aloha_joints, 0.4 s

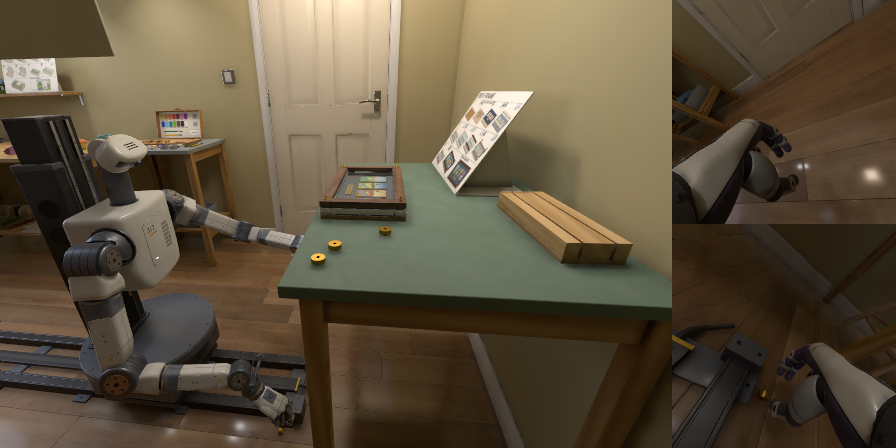R joints 0 13 -9 82 -6 -47 33, 504 -281 82, 0 0 -100, 96 -29 0, 36, tips 15 21 125, 24 72 126, 6 73 125, -10 40 66, -21 39 59. L joints 48 26 -53 74 21 -115 124, 585 300 290, 0 0 -100, 13 -99 0, 33, tips 15 -22 124, 24 -71 126, 6 -71 125, -10 -41 66, -21 -39 60. Torso joints 185. Base. Camera 681 -966 1078, 5 92 -40, 100 -6 -3
[0.842, 0.459, -0.926, 1.283, 0.364, -2.015, 2.171, 0.35, 0.015, -0.022, 0.124, 0.024, -0.071, 0.126, 0.006, -0.071, 0.125, -0.010, -0.041, 0.066, -0.021, -0.039, 0.060, -0.001, 0.228, -0.159, 1.425, -0.112, -0.817, 0.579, 0.38, 0.015, 0.021, 0.125, 0.024, 0.072, 0.126, 0.006, 0.073, 0.125, -0.010, 0.040, 0.066, -0.021, 0.039, 0.059, 0.185, 0.000, 0.000, 0.000]

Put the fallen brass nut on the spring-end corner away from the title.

[0.841, 0.458, -0.927, 1.280, 0.363, -2.012, 2.172, 0.35, 0.015, -0.022, 0.125, 0.024, -0.071, 0.126, 0.006, -0.071, 0.125, -0.010, -0.041, 0.066, -0.021, -0.039, 0.060, 0.048, 0.218, -0.187, 1.239, -0.145, -0.683, 0.628, 0.38, 0.015, 0.021, 0.125, 0.024, 0.073, 0.126, 0.006, 0.073, 0.125, -0.010, 0.040, 0.065, -0.021, 0.039, 0.059, 0.186, 0.000, 0.000, 0.000]
